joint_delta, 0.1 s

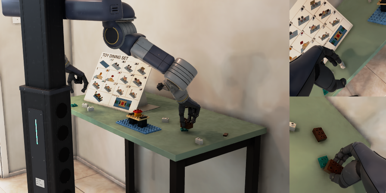R joints 90 64 -123 107 18 -46 62, 415 -328 805, 0 0 -100, 98 -19 0, 25, tips 16 23 124, 24 63 125, 5 63 125, -10 43 56, -22 42 51. L joints 36 7 0 113 36 -103 -57, 381 289 886, 0 0 -100, -82 57 0, 41, tips 15 -18 124, 24 -75 126, 7 -75 126, -10 -40 66, -21 -39 60. Torso joints 606. Base. Camera -1294 -1235 1413, 81 54 -24, 55 -83 -1

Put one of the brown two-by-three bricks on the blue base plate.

R515436472560416409540485t503535487i497482493m500482492r500500500l501499500 L500500500500500500500501t500500500i499500500m500500500r500500500l500500500 B500500500
